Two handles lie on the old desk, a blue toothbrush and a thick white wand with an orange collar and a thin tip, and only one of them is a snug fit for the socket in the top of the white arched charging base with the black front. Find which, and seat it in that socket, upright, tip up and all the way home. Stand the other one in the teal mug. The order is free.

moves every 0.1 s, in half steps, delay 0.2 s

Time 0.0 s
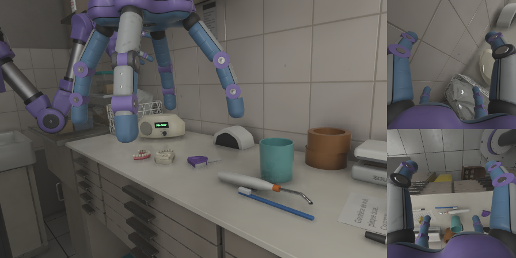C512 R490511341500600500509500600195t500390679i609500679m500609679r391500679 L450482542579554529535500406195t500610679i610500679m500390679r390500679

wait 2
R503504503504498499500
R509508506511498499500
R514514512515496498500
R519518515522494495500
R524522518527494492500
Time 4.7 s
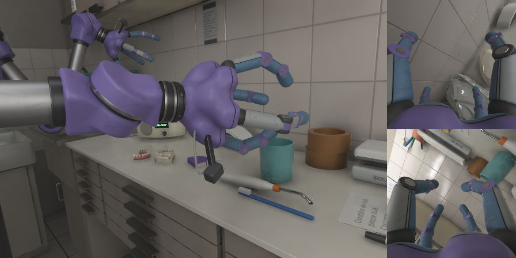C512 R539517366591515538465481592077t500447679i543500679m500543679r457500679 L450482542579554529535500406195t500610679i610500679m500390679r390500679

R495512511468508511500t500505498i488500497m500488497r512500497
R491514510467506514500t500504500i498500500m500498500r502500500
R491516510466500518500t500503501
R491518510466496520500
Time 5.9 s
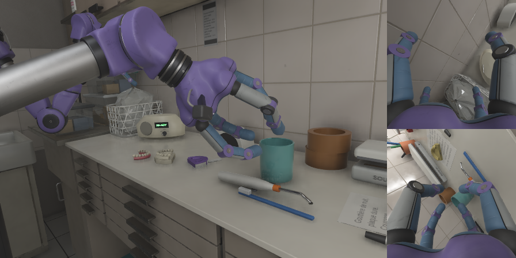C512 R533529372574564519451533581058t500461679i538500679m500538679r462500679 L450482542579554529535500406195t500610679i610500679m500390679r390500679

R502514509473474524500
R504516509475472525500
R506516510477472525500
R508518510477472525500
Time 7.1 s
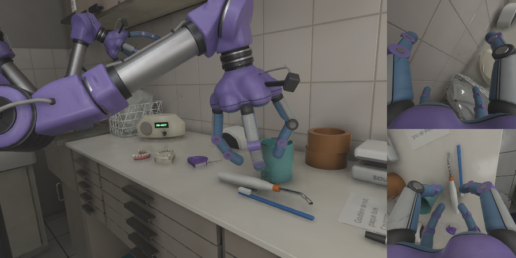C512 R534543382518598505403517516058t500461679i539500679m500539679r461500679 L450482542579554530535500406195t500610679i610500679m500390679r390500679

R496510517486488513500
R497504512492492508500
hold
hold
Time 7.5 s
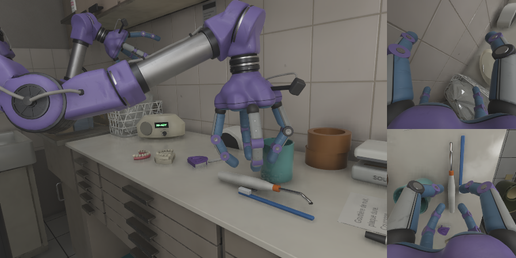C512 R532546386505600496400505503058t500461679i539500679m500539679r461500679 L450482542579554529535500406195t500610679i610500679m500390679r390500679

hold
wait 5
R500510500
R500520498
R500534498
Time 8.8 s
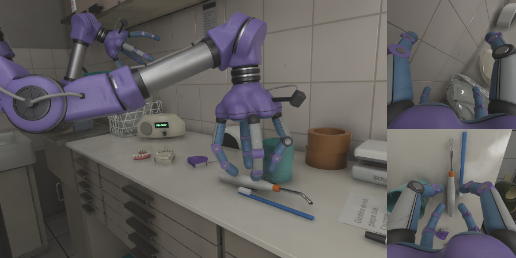C512 R532552386504600495400504502058t500461679i539500679m500539679r461500679 L450482542579554529535500406195t500610679i610500679m500390679r390500679

R500512500
hold
hold
Rt500505500i495500500m500495500r505500500
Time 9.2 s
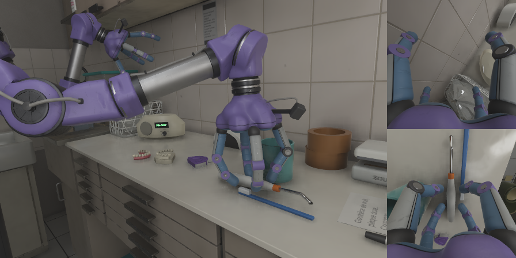C512 R532557386505600495400505502058t500461679i539500679m500539679r461500679 L450482542579554529535500406195t500610679i610500679m500390679r390500679

hold
Rt500505500i495500500m500495500r505500500
Rt500505500i495500500m500495500r505500500
Rt500505500i495500500m500495500r505500500
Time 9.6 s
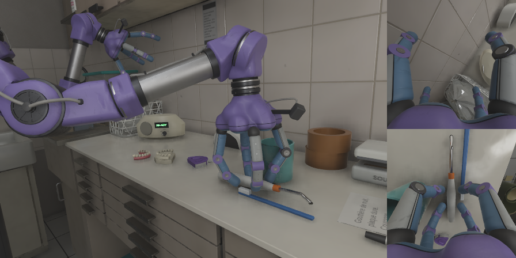C512 R532557386505600495400505502050t500465679i535500679m500535679r465500679 L450482542579554529535500406195t500610679i610500679m500390679r390500679

Rt500505500i495500500m500495500r505500500
Rt500505500i494500500m500494500r506500500
Rt500505500i494500500m500494500r506500500
Rt500506500i494500500m500494500r506500500
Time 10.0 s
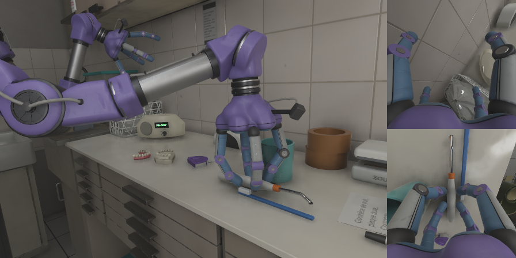C512 R532557386505600495400505502039t500471679i530500679m500530679r470500679 L450482542579554529535500406195t500610679i610500679m500390679r390500679

Rt500503499i496500498m500496498r504500498
Rt500505496i491500495m500492495r508500495
Rt500508494i486499492m499487492r513501492
Rt500509495m499487493r513501493
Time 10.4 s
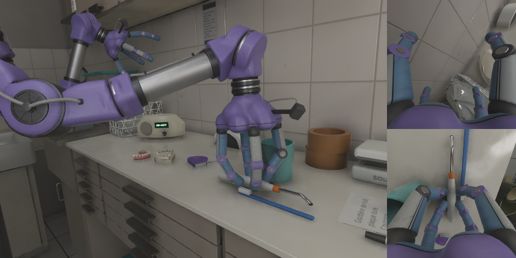C512 R532557386505600495400505502034t500473680i527501680m500527680r473500680 L450482542579554529535500406195t500610679i610500679m500390679r390500679

R500500500
Ri488498494m498489495r511502495
hold
Ri488497495r511503495
R500498500
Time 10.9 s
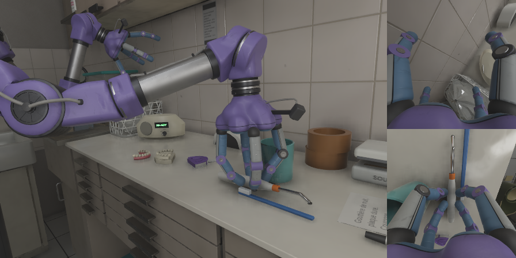C512 R532557386505600495400505502031t500475678i525501678m501525678r475499678 L450482542579554529535500406195t500610679i610500679m500390679r390500679

R500490500500502500500
R500480502502504499500i488496494
R496468507507512498500
R491460510513522497500
R487452519521534497500
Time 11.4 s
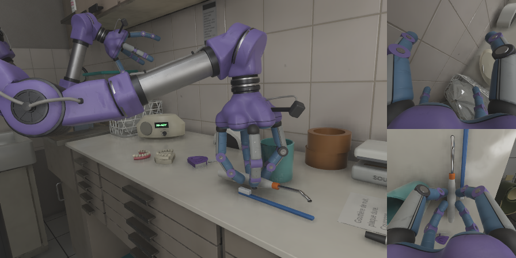C512 R532555387505600496400505504031t500475678i525501678m501525678r475499678 L450482542579554529535500406195t500610679i610500679m500390679r390500679

R483448527527544499500
R481452536532554502500i488495494m497489495r511504495
R477460542536560505500
R478468546538560512500
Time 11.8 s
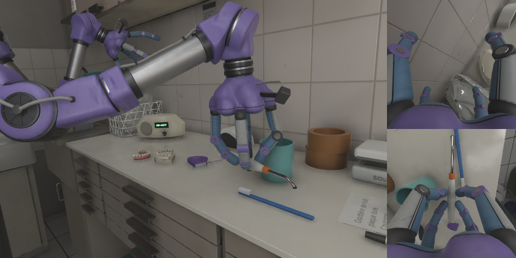C512 R530546391508599508404506527031t500475678i525501678m501525678r475499678 L450482542579554529535500406195t500610679i610500679m500390679r390500679

R480472548539560518500
R485476552540560522500
R489482553541560525500
R493486552540560529500i488494494m496489495r511505495
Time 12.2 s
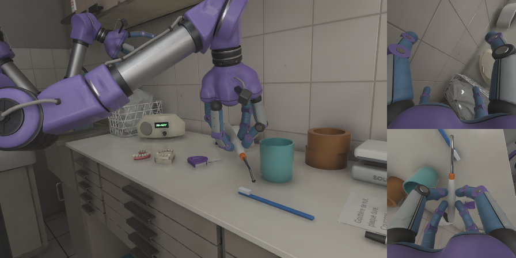C512 R525538401510595529425488566031t500475678i525501678m501525678r475499678 L450482542579554529535500406195t500610679i610500679m500390679r390500679

R497486553540558531500
R499486553537556532500
R503488552537554534500
R505488553538554536500
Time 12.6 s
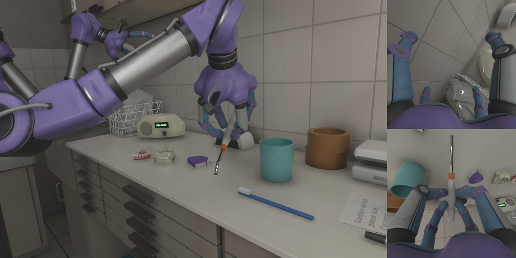C512 R524534413510586551465455582031t500475678i525501678m501525678r475499678 L450482542579554529535500406195t500610679i610500679m500390679r390500679

R508490551538554538500
R510490552538552538500
R510492552538550538500i488493494m495490495
R510492550539548541500
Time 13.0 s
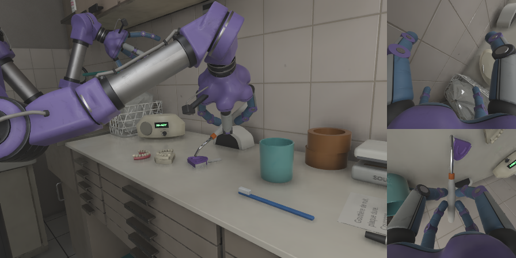C512 R525531425513573567513431572031t500475678i525501678m501525678r475499678 L450482542579554529535500406195t500610679i610500679m500390679r390500679

R510492550539548541500
R510492550539546543500
R508490549541546543500
R508492549541544543500
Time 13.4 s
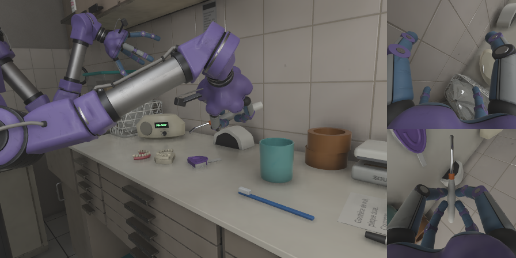C512 R527529437520557580556427539031t500474678i525500678m501525678r475499678 L450482542579554529535500406195t500610679i610500679m500390679r390500679

R506492551543542544500
R504492550545540544500
R502490548545538544500m494490495r511506494
R500490548544538546500
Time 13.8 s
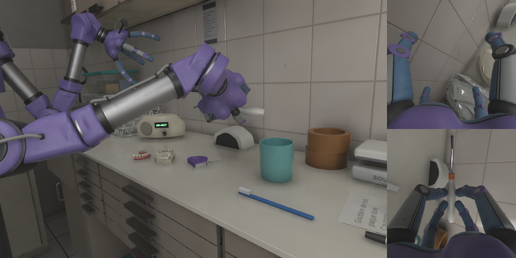C512 R529527448531541586584446496031t500474678i525500678m501525678r475499678 L450482542579554529535500406195t500610679i610500679m500390679r390500679

R498488547546536545500
R496490547548534545500
R499490545549534543500
R501488546549534543500
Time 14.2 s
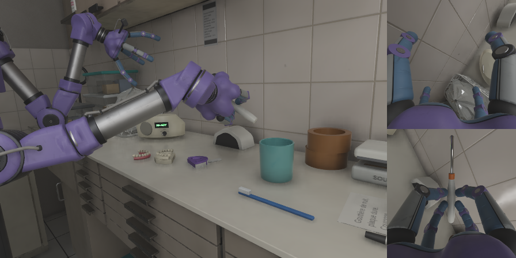C512 R530524458543525587590485459031t500474678i525501678m500525678r475499678 L450482542579554529535500406195t500610679i610500679m500390679r390500679

R501490544551532542500
R502492542552530540500
R502496540550528537500
R503496536542524531500
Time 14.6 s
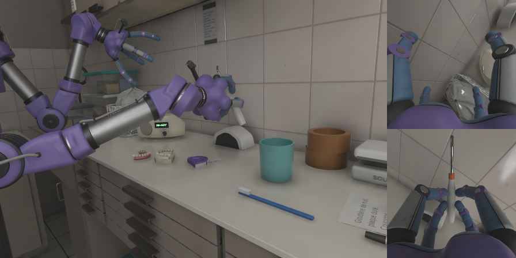C512 R531521467558511581575532442031t500474678i525501678m500525678r475499678 L450482542579554529535500406195t500610679i610500679m500390679r390500679

R501498529533520523500i488492494r511507495
R499500520523514514500
R499502512514508510500
R500502506
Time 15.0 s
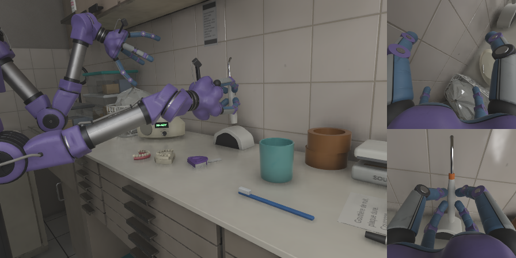C512 R532520474570502571553565446031t500475678i525501678m500525678r475499678 L450482542579554529535500406195t500610679i610500679m500390679r390500679

hold
hold
hold
hold
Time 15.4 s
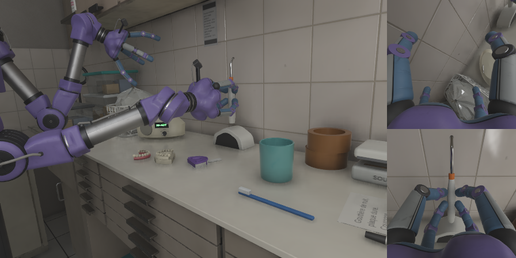C512 R532520476572500569549571449031t500475678i525500678m500525678r475499678 L450482542579554529535500406195t500610679i610500679m500390679r390500679

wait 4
R500502500500500498500
R500504500
R500508502
R501510502500502498500
R500512500
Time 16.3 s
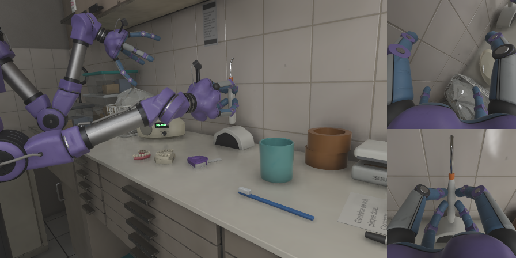C512 R532521476572500569549570449031t500475678i525500678m500525678r475499678 L450482542579554529535500406195t500610679i610500679m500390679r390500679

R500510500
R500510500m493490495r512508494
R500510500
R500508500
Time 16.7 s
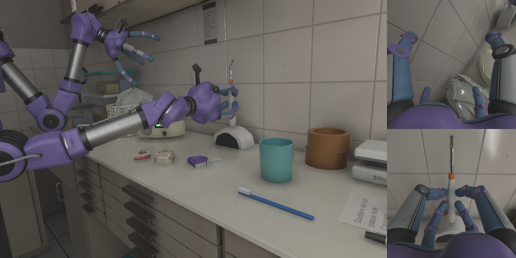C512 R532523476573499568549570449031t500475678i525500678m500525678r475499678 L450482542579554529535500406195t500610679i610500679m500390679r390500679

R500506500
hold
hold
hold
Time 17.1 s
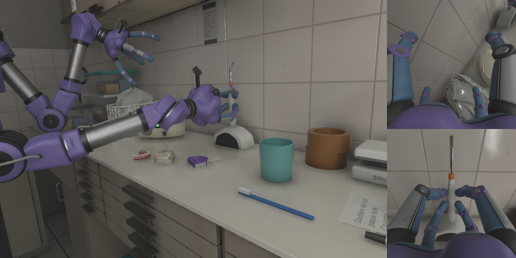C512 R532525476573499568549570449031t500475678i525501678m500525678r475500678 L450482542579554529535500406195t500610679i610500679m500390679r390500679

R500504500
R500512500
R500520500r511507495
R500522500
R500520500
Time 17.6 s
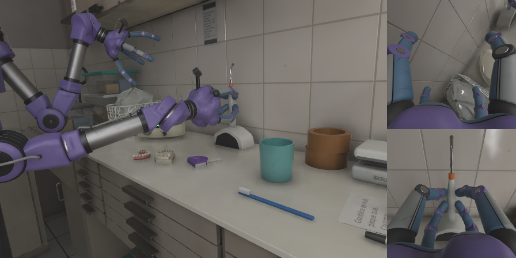C512 R532526476573499568549570449031t500475678i525501678m500525678r475500678 L450482542579554529535500406195t500610679i610500679m500390679r390500679

R500518500
R500512500
R500506500
hold
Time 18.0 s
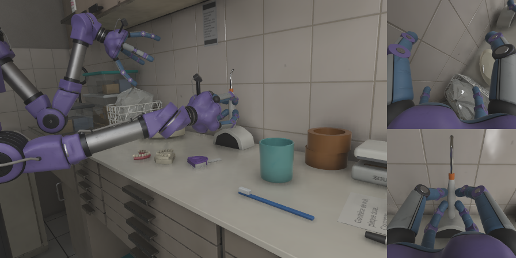C512 R532531476573499568549570449031t500475678i525501678m500525678r474500678 L450482542579554529535500406195t500610679i610500679m500390679r390500679

hold
Rt500506497i491496495m496492496r508504496
Rt500502499i497498499m498497499r503502499
R498500500t500499500i501500500m500501500r499500500
Rt500497500i503500500m500503500r497500500
R500500500t500495500i505499500m499505500r494501500
Rt500488500i512499500m498512500r488501500
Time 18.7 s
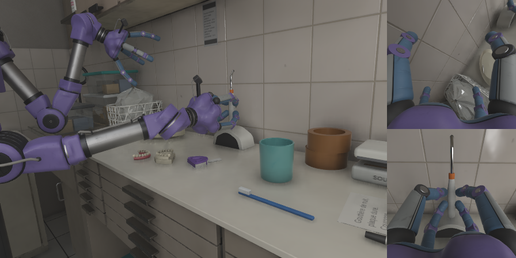C512 R532531476573499568549570449032t500474678i526501679m501526678r474499678 L450482542579554529535500406195t500610679i610500679m500390679r390500679

Rm498512500
Rt500494500i507500500m499508500
Rm500503501r498500501
R495498495
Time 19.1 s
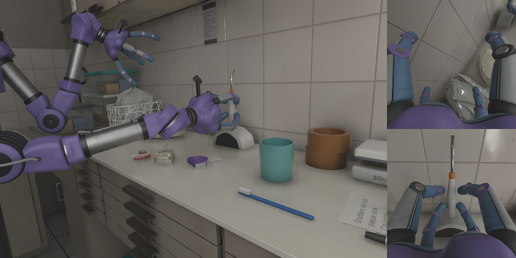C512 R532531476573499568549570449052t500463678i535500679m500535678r465499678 L450482542579554529535500406195t500610679i610500679m500390679r390500679

R488496489498498500500
R484494475494496499500
R479494462490492498500
R475496444480486497500
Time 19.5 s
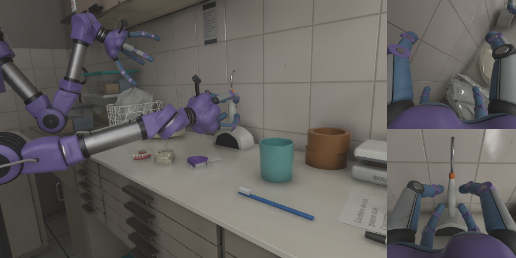C512 R531531475573499569550570448057t500462678i538500679m500538679r462499679 L450482542579554529535500406195t500610679i610500679m500390679r390500679

R476500432468480496500
R482506423456474493500
R488512418448470493500t500501501i498500501m500497500r503501500
R491514413444466494500t500504500i496500500m500495500r505501500
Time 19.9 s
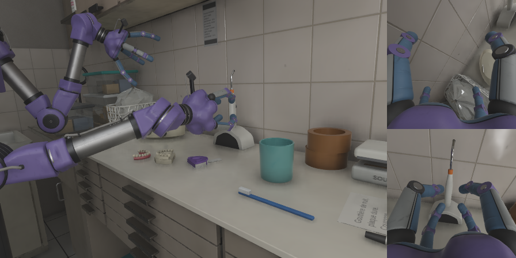C512 R526530464566508574556561444057t500462678i538500679m500538679r463499679 L450482542579554529535500406195t500610679i610500679m500390679r390500679

R491516411441466497500t500504500i495500500m500495500
R490516409439468497500i498500500m500499500r501500500
R489514406439468497500t500503499i495500498m500495498r505500498
R489514404438466499500t500499500i499500499m500498499r502500499
